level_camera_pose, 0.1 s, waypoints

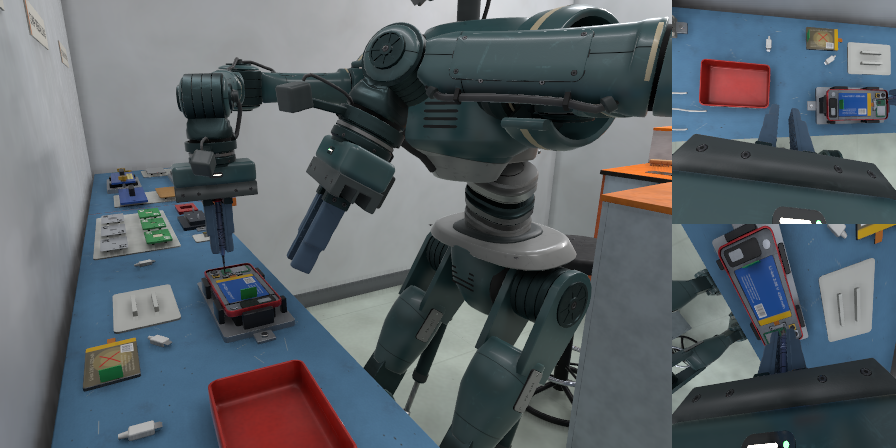R -174 207 621, 1 100 1, -93 1 -36, 9. L -38 155 424, -49 87 -11, -25 -1 97, 16. Base. Camera 290, -1 28 96, 100 2 0
R457552405501600501407501464009 L491539356451587489475499597016 B500500500

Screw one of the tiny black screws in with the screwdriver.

R457551405500600501407501464000 L490538356452587488474499597016
